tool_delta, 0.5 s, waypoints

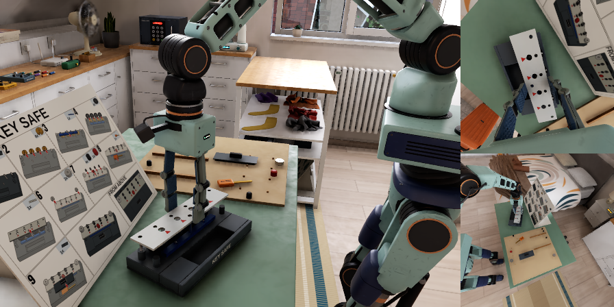R -70 386 632, 0 100 0, -85 0 53, 53. Base. Camera 476, 2 40 92, 100 -5 0

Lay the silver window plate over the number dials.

R500498504500499499491
